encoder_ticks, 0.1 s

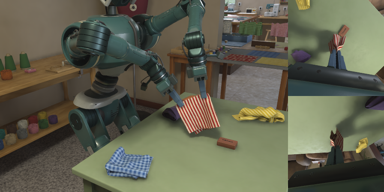R joints 108 38 -120 135 46 -58 89, 411 -72 955, 54 27 -79, -42 91 2, 3. L joints 119 -3 -122 81 -66 67 98, 489 -36 994, 19 10 -98, 43 -90 -1, 4. Torso joints 394. Base. Camera 849 -977 1362, -52 78 -35, 83 55 -2
3282,2475,679,3581,2572,1388,3063,3,3400,2012,657,2966,1296,2816,3160,4,394,0,0,2048

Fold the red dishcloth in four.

3254,2517,665,3595,2455,1438,3036,6,3440,1996,635,3001,1283,2819,3263,0,394,0,0,2048
